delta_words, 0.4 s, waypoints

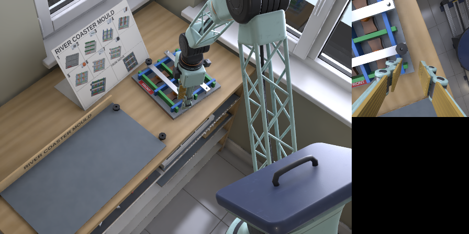R 157 1374 1009, 0 100 1, 30 1 -95, 41. Camera 2289, 8 83 56, 100 -9 0

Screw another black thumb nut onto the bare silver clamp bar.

R left 66 down 13 near 99 tipnear 1 ccw 13
